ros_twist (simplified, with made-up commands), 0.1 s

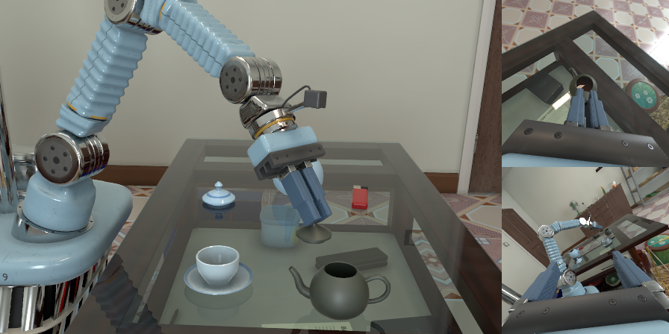R 395 -110 305, -10 99 -7, 91 6 -42, 94. L 418 681 127, 52 43 -73, 64 -77 0, 11. Camera 1102 623 419, -95 -5 -31, -5 100 1

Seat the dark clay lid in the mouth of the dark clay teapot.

right_twist: {linear: {x: 0.000, y: 0.000, z: 0.000}, angular: {x: 0.00, y: 0.00, z: 0.00}}
right_gripper: {position: 0.094}
left_twist: {linear: {x: 0.014, y: 0.007, z: 0.000}, angular: {x: 0.00, y: 0.00, z: 0.00}}
left_gripper: {position: 0.000}
